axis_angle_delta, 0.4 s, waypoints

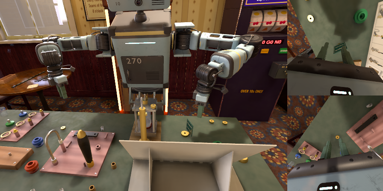R 346 -419 962, 0 0 -100, 53 85 0, 26. L 374 322 892, 0 0 -100, 93 -37 0, 42. Base. Camera 1042 137 1346, -87 -13 -47, -12 99 -5

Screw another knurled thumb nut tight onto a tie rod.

right position: 0.1 0.0 0.0
left position: -6.0 6.7 -4.8; rotation: 0.00 0.01 1.00 36.4
base: -0.1 0.0 0.0
